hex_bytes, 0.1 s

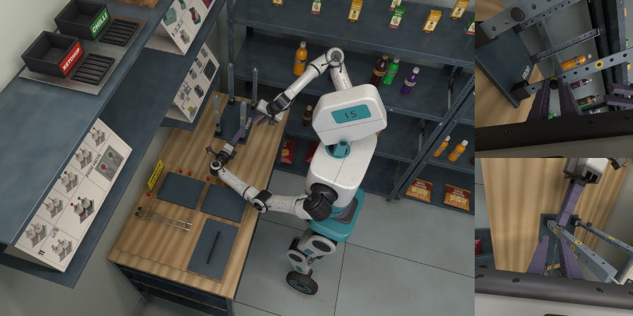R 84 1500 1208, -40 88 26, -85 -47 25, 22. L 3 1611 1222, 47 5 88, 25 -97 -7, 17. Base. Camera 1727, -1 83 55, 100 1 0

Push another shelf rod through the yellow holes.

800800800800800800D3F80380081B800800800FFF800800800
